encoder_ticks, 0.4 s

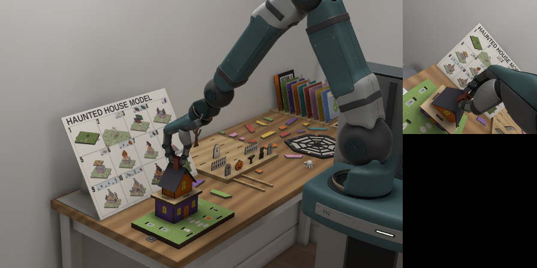R joints 88 21 125 -4 -2, 91 -502 983, -2 -2 -100, 6 -100 2, 18, tips 16 27 125, 21 61 125, 4 59 126. Torso joints 674. Base. Camera 1256 469 1620, -74 -57 -35, -62 79 3
3050,2284,3471,2001,2027,18,16,27,125,21,61,125,4,59,126,674,0,0,2048

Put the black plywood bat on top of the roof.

3050,2284,3471,2000,2027,31,16,23,124,21,70,125,4,70,126,674,0,0,2048
